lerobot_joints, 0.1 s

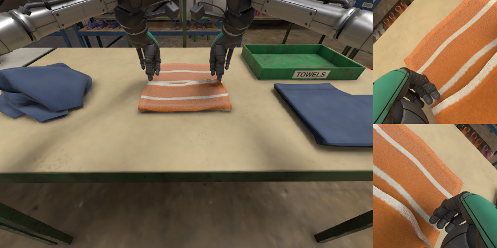R joints 121 18 -95 53 87 -72 28, 740 -103 57, -17 -2 -99, 98 12 -17, 38, tips 15 20 125, 21 74 126, 4 74 126, -12 74 122, -28 76 109. L joints 120 19 -92 53 85 -74 28, 736 109 59, -18 3 -98, -98 12 18, 40, tips 15 -19 125, 21 -74 125, 4 -75 125, -13 -75 122, -28 -77 109. Torso joints 98. Base. Head 0 24. Camera 240 -1 304, 72 0 -69, 0 -100 0
{"right_j1.pos": 121.4, "right_j2.pos": 18.5, "right_j3.pos": -94.8, "right_j4.pos": 52.6, "right_j5.pos": 86.9, "right_j6.pos": -71.8, "right_j7.pos": 28.4, "right_grip.pos": 40, "right_thumb_x.pos": 14.9, "right_thumb_y.pos": 20.2, "right_thumb_z.pos": 124.7, "right_index_x.pos": 20.8, "right_index_y.pos": 73.6, "right_index_z.pos": 125.6, "right_middle_x.pos": 4.1, "right_middle_y.pos": 73.7, "right_middle_z.pos": 125.6, "right_ring_x.pos": -12.2, "right_ring_y.pos": 74.4, "right_ring_z.pos": 121.7, "right_little_x.pos": -27.7, "right_little_y.pos": 76.2, "right_little_z.pos": 109.3, "left_j1.pos": 120.2, "left_j2.pos": 19.4, "left_j3.pos": -91.6, "left_j4.pos": 53.4, "left_j5.pos": 84.5, "left_j6.pos": -73.9, "left_j7.pos": 28.0, "left_grip.pos": 42, "left_thumb_x.pos": 14.5, "left_thumb_y.pos": -19.3, "left_thumb_z.pos": 124.6, "left_index_x.pos": 21.1, "left_index_y.pos": -74.3, "left_index_z.pos": 125.3, "left_middle_x.pos": 4.1, "left_middle_y.pos": -74.7, "left_middle_z.pos": 125.2, "left_ring_x.pos": -12.8, "left_ring_y.pos": -75.2, "left_ring_z.pos": 121.5, "left_little_x.pos": -27.6, "left_little_y.pos": -77.1, "left_little_z.pos": 109.4, "t1.pos": 98.1, "forward.pos": 0.0, "left.pos": 0.0, "turn_left.pos": 0.0, "pan.pos": -0.1, "tilt.pos": 24.1}

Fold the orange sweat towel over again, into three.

{"right_j1.pos": 123.2, "right_j2.pos": 20.0, "right_j3.pos": -95.3, "right_j4.pos": 55.2, "right_j5.pos": 85.8, "right_j6.pos": -69.3, "right_j7.pos": 30.1, "right_grip.pos": 45, "right_thumb_x.pos": 15.4, "right_thumb_y.pos": 17.6, "right_thumb_z.pos": 124.7, "right_index_x.pos": 20.8, "right_index_y.pos": 76.1, "right_index_z.pos": 125.6, "right_middle_x.pos": 4.1, "right_middle_y.pos": 76.3, "right_middle_z.pos": 125.6, "right_ring_x.pos": -12.2, "right_ring_y.pos": 77.0, "right_ring_z.pos": 121.7, "right_little_x.pos": -27.7, "right_little_y.pos": 78.9, "right_little_z.pos": 109.3, "left_j1.pos": 121.6, "left_j2.pos": 21.1, "left_j3.pos": -91.6, "left_j4.pos": 56.2, "left_j5.pos": 83.0, "left_j6.pos": -71.6, "left_j7.pos": 29.6, "left_grip.pos": 45, "left_thumb_x.pos": 14.6, "left_thumb_y.pos": -17.7, "left_thumb_z.pos": 124.6, "left_index_x.pos": 21.1, "left_index_y.pos": -76.3, "left_index_z.pos": 125.3, "left_middle_x.pos": 4.1, "left_middle_y.pos": -76.3, "left_middle_z.pos": 125.2, "left_ring_x.pos": -12.7, "left_ring_y.pos": -76.9, "left_ring_z.pos": 121.5, "left_little_x.pos": -27.6, "left_little_y.pos": -78.8, "left_little_z.pos": 109.4, "t1.pos": 98.0, "forward.pos": 0.0, "left.pos": 0.1, "turn_left.pos": 0.0, "pan.pos": -0.2, "tilt.pos": 24.1}
